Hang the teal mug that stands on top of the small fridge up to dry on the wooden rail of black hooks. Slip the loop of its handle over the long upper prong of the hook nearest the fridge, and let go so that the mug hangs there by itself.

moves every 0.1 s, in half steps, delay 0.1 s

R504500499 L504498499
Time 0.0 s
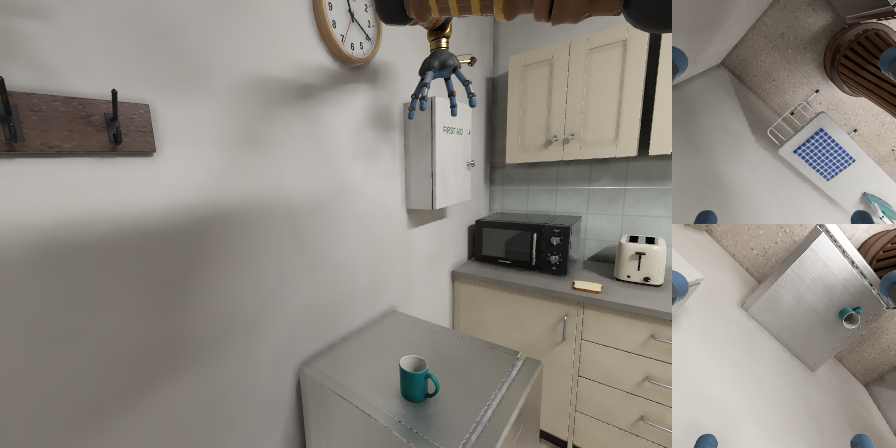C510 R591453517500600500428500430195t500390679i609500679m500609679r391500679e542408430 L422436334500600500572500570195t500610679i610500679m500390679r390500679e437396234

R500508492t500506500i494500500m500494500r506500500
R494522483t500512500i489500500m500489500r511500500
R489538472500498500500t500511500i489500500m500489500r511500500
R482550462500496500500t500508500i489500500m500489500r511500500
R476562453500494500500t500506500i489500500m500489500r511500500
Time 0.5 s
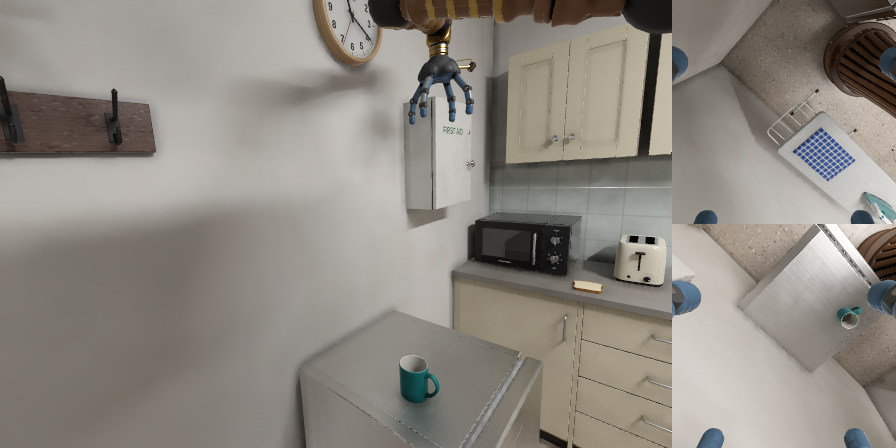C510 R589459513500600500429500429176t500402679i598500679m500598679r402500679e538410427 L422436334500600500572500570195t500610679i610500679m500390679r390500679e437396234

R472572446500492500500t500505500i489500500m500489500r511500500
R472578443500488500500t500506500i489500500m500489500r511500500
R473582442499486499500t500507500i489500500m500489500r511500500
R475582443499486499500t500508500i489500500m500489500r511500500
R473582445500484500500t500508500i489500500m500489500r511500500
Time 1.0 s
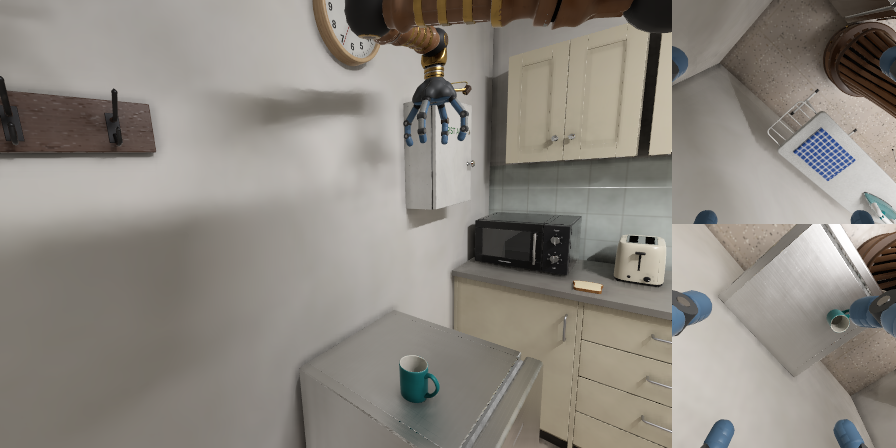C510 R579482496500600500438500422146t500414679i579500679m500579679r421500679e522422410 L422436333500600500572500570195t500610679i610500679m500390679r390500679e437396234

R473584445500484500500t500508500i489500500m500489500r511500500
R475584446497486500500t500509500i496500500m500496500r504500500
R475584446499486499500t500509500i495500500m500495500r505500500e472556452
R473586448500484500500t500509500
R475586449500484500500t500499500
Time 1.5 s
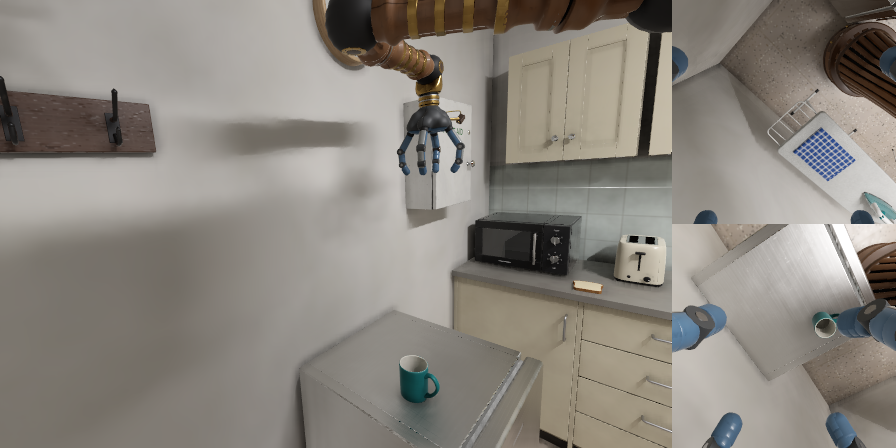C510 R571504483500600500449500414124t500426679i570500679m500570679r430500679e515432398 L422436333500600500572500570195t500610679i610500679m500390679r390500679e437396234

R475586449500486500500t500508499i484500498m500484498r516500498
R478586449500486500500t500503500i499500500m500499500r501500500
R478586449499484501500t500505500r498500500
R478588452499484501500
R476590453500486500500i503500500m500503500
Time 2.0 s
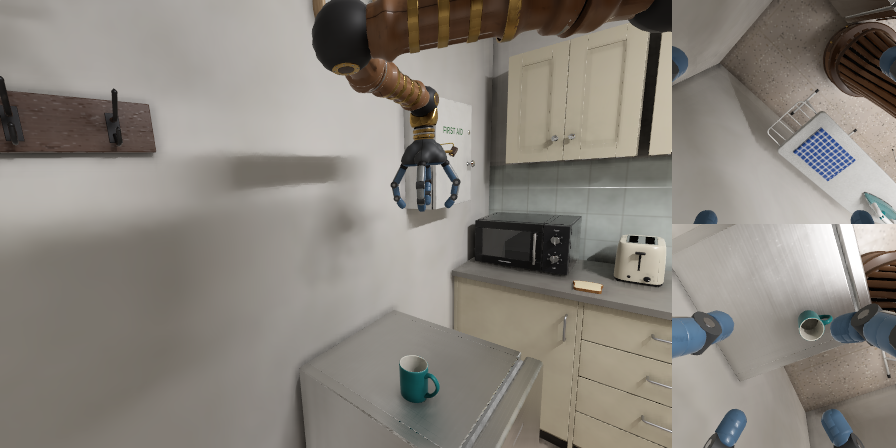C510 R563528469500600500463500407113t500432679i565500679m500565679r435500679e509445384 L422436333500600500572500570195t500610679i610500679m500390679r390500679e437396234

R476590453500486500500
R479590453501484501500e497556449
R479590456501484501500e500560449
R480590458500486500500
R482592459500484500500
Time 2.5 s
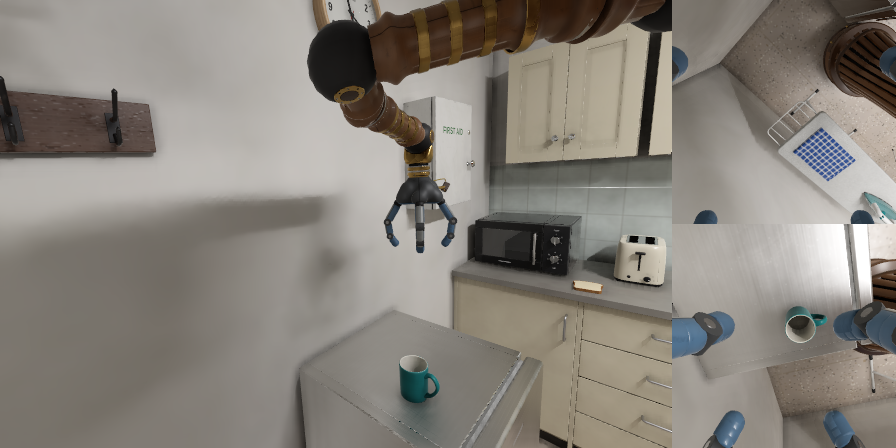C510 R556554456500600500476500403114t500433679i567500679m500567679r433500679e507460369 L422436333500600500572500570195t500610679i610500679m500390679r390500679e437396234

R483594460501484501500
R483594463501486501500
R482596465499486501500
R485598467499486501500
R487598470501486501500
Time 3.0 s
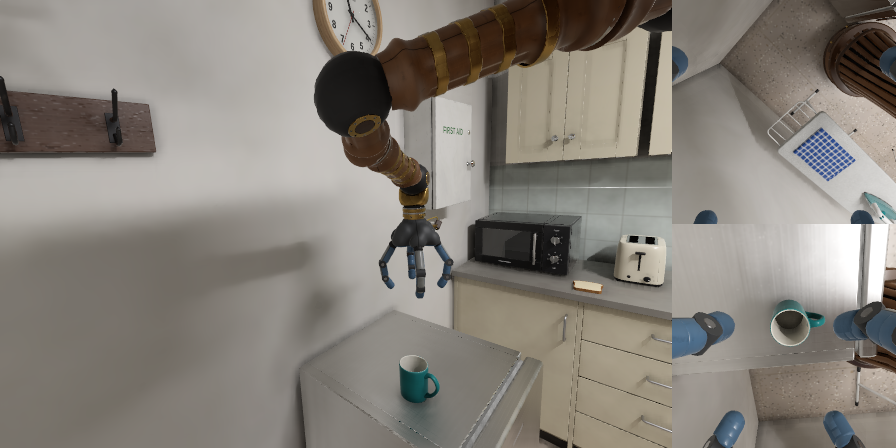C510 R549583445500600499492499400114t500433679i567500679m500567679r433500679e510477357 L422436333500600500572500570195t500610679i610500679m500390679r390500679e437396235

R489598472501488501500
R490598473501492501500e521558479
R493598479501496501500e523556486
R496594484e524552496
R497584489500498500500
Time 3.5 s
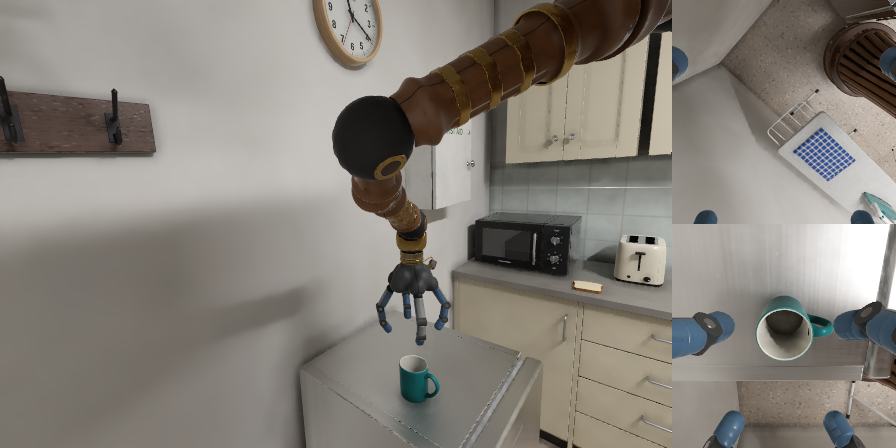C510 R546611439500600500498500400114t500433679i567500679m500567679r433500679e516492353 L422436333500600500572500570195t500610679i610500679m500390679r390500679e437396235

R499572493
R501554496501500501500
R501536499
R501520499
R504508499
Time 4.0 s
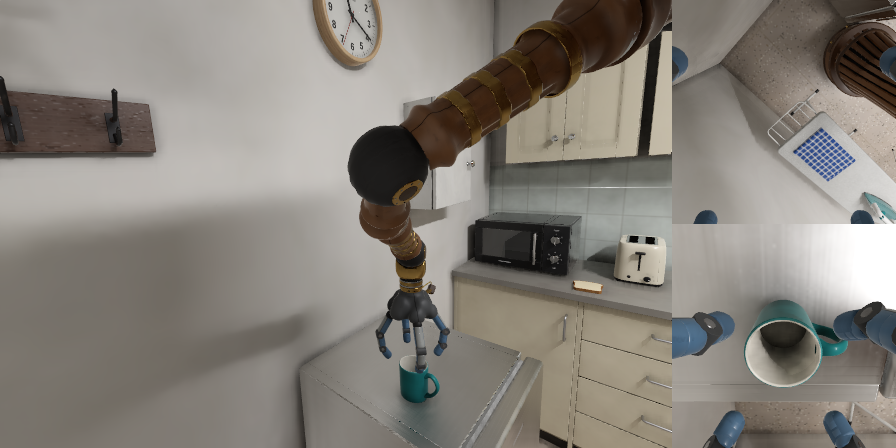C510 R545624438500600500499500400114t500433679i567500679m500567679r433500679e519499354 L422436334500600500572500570195t500610679i610500679m500390679r390500679e437396235

hold
hold
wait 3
R504498501
hold
hold
